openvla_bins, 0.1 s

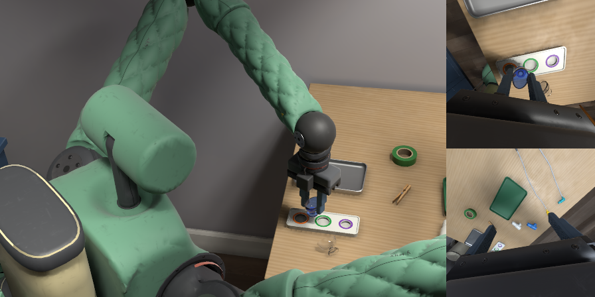R 648 -68 1484, 6 78 63, 61 47 -64, 110. L 204 127 1664, 6 78 63, 77 37 -52, 31. Camera 1217, -6 -77 -63

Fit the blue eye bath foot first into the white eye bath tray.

128 128 128 128 128 128 255 133 130 127 128 128 128 57
